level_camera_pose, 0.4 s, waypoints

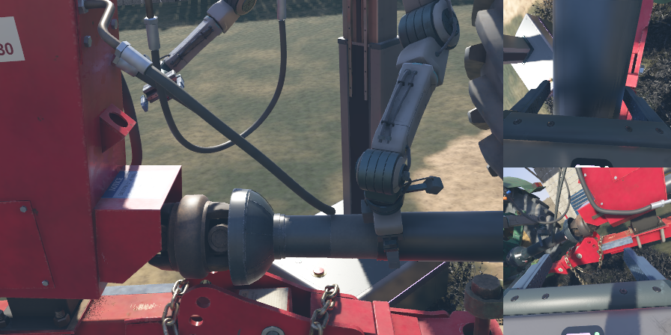R -310 502 1617, 14 7 -99, -92 38 -11, 110. L 219 623 963, 19 89 41, -10 43 -90, 110. Camera 1315, -4 42 91, 100 9 0
R423626654514507401408538489110 L555656491519589541490543410110

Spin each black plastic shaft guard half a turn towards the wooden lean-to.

L554652489519591536490538408110
